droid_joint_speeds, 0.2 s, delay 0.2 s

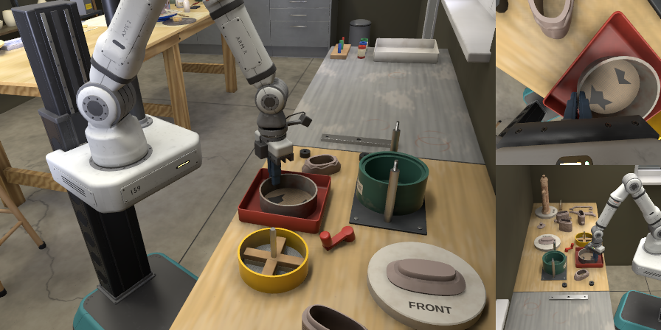R joints -31 29 127 -1 25 -37, 416 212 41, 1 0 -100, 93 -37 1, 3. Torso joints 481. Base. Camera 960 -452 594, -60 62 -51, 75 66 -6

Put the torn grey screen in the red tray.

[0.00, 0.00, 0.00, 0.00, 0.00, 0.00, 0.85, 0.000, 0.000, 0.000, 0.00]
